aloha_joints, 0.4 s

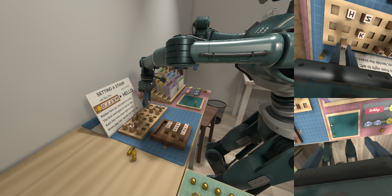R joints 95 39 -77 126 103 -101 88, 332 -118 231, 0 0 -100, 0 -100 0, 110. L joints 88 13 -105 65 -84 75 -134, 551 63 54, 0 0 -100, 9 100 0, 15. Torso joints 379. Base. Camera 281 717 387, 35 -84 -40, -92 -38 -1
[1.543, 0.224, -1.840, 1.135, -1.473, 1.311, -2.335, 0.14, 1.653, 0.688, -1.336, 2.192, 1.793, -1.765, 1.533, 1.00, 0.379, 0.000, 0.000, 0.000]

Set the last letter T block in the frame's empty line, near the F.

[1.659, 0.399, -1.874, 1.416, -1.444, 1.316, -1.805, 0.00, 1.654, 0.687, -1.336, 2.192, 1.794, -1.766, 1.534, 1.00, 0.379, 0.000, 0.000, 0.000]
